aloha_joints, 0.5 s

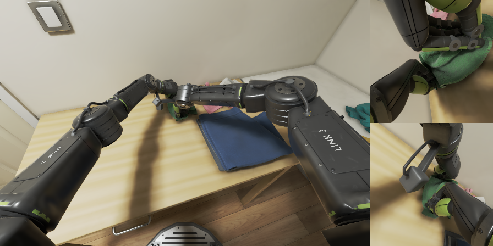R joints 89 5 -114 67 62 -48 70, 611 33 817, -1 1 -100, 98 19 0, 0, tips 14 48 122, 22 47 125, 4 48 124, -12 47 121, -27 49 110. L joints 73 3 -75 20 102 -34 -80, 750 74 817, 49 10 -86, -37 93 -10, 0, tips 15 -39 125, 20 -54 126, 2 -50 127, -13 -47 122, -28 -49 109. Torso joints 379. Base. Head 0 49. Camera 101 1 1345, 66 0 -75, 0 -100 0
[1.274, 0.056, -1.308, 0.344, 1.779, -0.586, -1.398, 0.00, 0.015, -0.039, 0.125, 0.020, -0.054, 0.126, 0.002, -0.050, 0.127, -0.013, -0.047, 0.122, -0.028, -0.049, 0.109, 1.551, 0.090, -1.986, 1.165, 1.074, -0.831, 1.224, 0.00, 0.014, 0.048, 0.122, 0.022, 0.047, 0.125, 0.004, 0.048, 0.124, -0.012, 0.047, 0.121, -0.027, 0.049, 0.110, 0.379, 0.000, 0.000, 0.000, 0.001, 0.852]

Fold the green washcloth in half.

[1.292, 0.145, -1.395, 0.522, 1.690, -0.576, -1.173, 0.00, 0.020, -0.078, 0.104, 0.019, -0.033, 0.115, 0.005, -0.037, 0.119, -0.013, -0.048, 0.122, -0.028, -0.049, 0.109, 1.569, 0.108, -1.978, 1.201, 1.077, -0.844, 1.223, 0.00, 0.020, 0.078, 0.105, 0.018, 0.030, 0.116, 0.005, 0.041, 0.120, -0.012, 0.046, 0.121, -0.027, 0.049, 0.110, 0.379, 0.000, 0.000, 0.000, 0.000, 0.852]
